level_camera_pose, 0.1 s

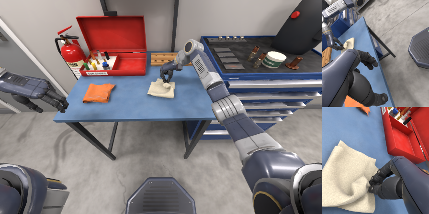R 33 462 554, 0 100 0, -92 0 40, 0, tips 15 40 126, 22 51 126, 7 51 127, -10 41 58, -21 40 53. L -391 338 254, 0 100 0, -100 0 -8, 65, tips 15 -7 124, 24 -86 125, 7 -87 125, -10 -41 66, -21 -39 59. Base. Head 0 52. Camera 1339, 0 79 61, 100 0 0
R508616389500600500408500540000t500500500i500500500m500500500r500500500l500500500 L402585313500600500400500492065t500500500i500500500m500500500r500500500l500500500 B500500500 E500500

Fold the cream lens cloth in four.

R508614388t504533484i497485494m497484490r500500499l500500499 L402585313500600500400500492064t500499501m500501501
